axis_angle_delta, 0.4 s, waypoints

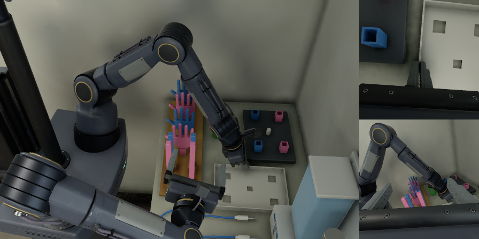R 448 -98 367, -2 100 -7, 98 0 -21, 110. L 579 176 25, 42 5 -91, 12 -99 0, 2. Base. Camera 518 -654 1112, -14 67 -73, 98 20 -1

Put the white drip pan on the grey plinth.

right position: 0.0 0.0 0.0; rotation: -0.37 -0.93 0.00 0.1
left position: -0.7 1.7 9.2; rotation: -0.02 -0.02 1.00 14.8; gripper: 0.0
base: 0.0 0.0 0.0
